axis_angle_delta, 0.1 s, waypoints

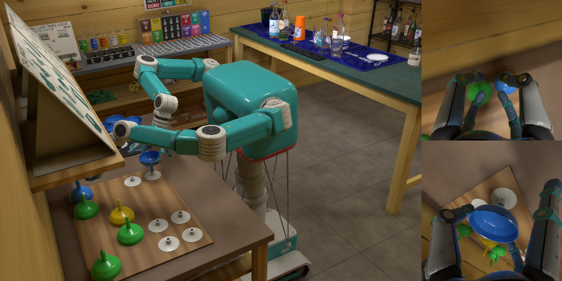R 479 48 98, 45 11 -89, -25 97 0, 81, tips 0 -47 123, 96 0 109, 0 47 123, -96 0 108. L 727 106 148, 72 -24 -65, 21 -82 54, 36, tips 0 25 123, 25 0 123, 0 -24 123, -24 0 123. Base. Camera 796 1289 871, -37 -79 -49, -89 45 -5

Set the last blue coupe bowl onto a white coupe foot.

right gripper: 6.5; thumb: 0.0 0.2 0.0; index: -0.3 0.0 0.3; middle: 0.0 -1.0 -0.1; ring: 0.4 0.0 0.3
left position: 0.0 0.0 0.0; rotation: -0.84 0.02 0.54 0.3; gripper: 3.6; thumb: 0.0 0.0 0.0; index: 0.0 0.0 0.0; middle: 0.0 0.0 0.0; ring: 0.0 0.0 0.0
base: -0.1 0.0 0.0
